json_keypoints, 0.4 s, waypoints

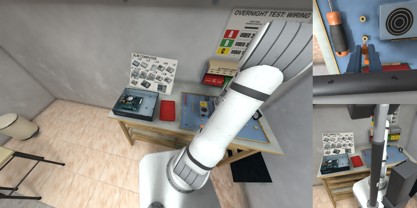R 353 -290 936, -1 0 -100, 94 -33 -1, 12. Base. Camera 0 140 1536, 64 -8 -76, -12 -99 0
{"arm": {"points": [354.1, -290.3, 1055.9, 338.1, -284.7, 936.0, 368.0, -295.1, 935.7]}, "base": [0.0, 0.0, 0.000]}

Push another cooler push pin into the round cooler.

{"arm": {"points": [381.0, -241.6, 1096.6, 370.7, -238.0, 976.6, 389.6, -244.5, 976.5]}}
